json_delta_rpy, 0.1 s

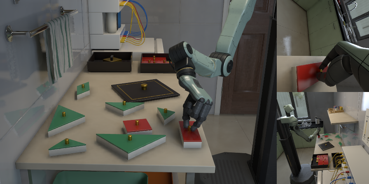R 348 606 847, 27 31 -91, -75 66 0, 1, tips 20 40 148, 22 67 150, 8 53 84, -13 49 74. Base. Camera 415 1610 1332, 10 -93 -34, -99 -11 0

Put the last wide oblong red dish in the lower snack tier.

{"arm": {"grip": 0.00, "middle": {"middle_x": 0.0, "middle_y": 0.1, "middle_z": -2.2}, "ring": {"ring_x": 0.0, "ring_y": 1.0, "ring_z": -1.1}}}
